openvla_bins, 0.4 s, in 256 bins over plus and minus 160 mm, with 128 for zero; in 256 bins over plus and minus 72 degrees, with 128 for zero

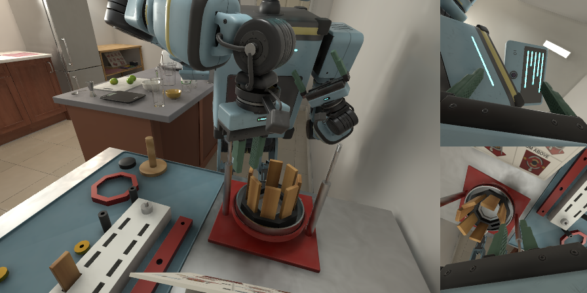R 50 33 417, -6 83 55, -91 18 -37, 26. L 278 -243 642, -57 -77 -29, 65 -20 -73, 110. Base. Camera 1337, 3 -86 -50

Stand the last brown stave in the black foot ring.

65 126 95 119 146 136 60 128 128 128 128 128 128 255 128 128 128
